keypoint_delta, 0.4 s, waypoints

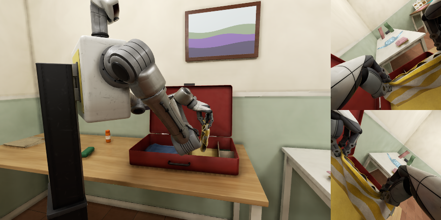R 237 246 1017, 17 99 0, 99 -17 3, 0, tips 17 40 134, 26 52 135, 4 49 134, -11 51 131. L 273 247 1205, 16 99 -4, -97 16 18, 0, tips 16 -35 134, 25 -51 135, 9 -52 136, -11 -52 132. Base. Camera 509, 0 14 99, 100 2 0

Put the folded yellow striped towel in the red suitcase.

R519528521496500500496501497t505536481i493479489m502491495r500501500 L532528519492501500500500495t505462482i494520490m497512493r500501500 B500500500
